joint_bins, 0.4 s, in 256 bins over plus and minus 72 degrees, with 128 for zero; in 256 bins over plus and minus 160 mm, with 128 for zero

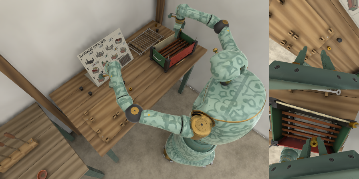R joints 113 53 -90 73 139 -126 51, 570 -404 1031, 0 1 -100, 24 -97 -1, 21. L joints 106 31 -87 63 132 -120 -83, 626 252 997, 0 0 -100, 40 -91 0, 44. Torso joints 261. Base. Camera 149 606 1912, 35 -39 -85, -78 -63 -4

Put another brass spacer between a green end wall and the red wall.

128 128 128 128 128 128 128 26 128 128 128 128 128 128 128 102 128 106 112 120
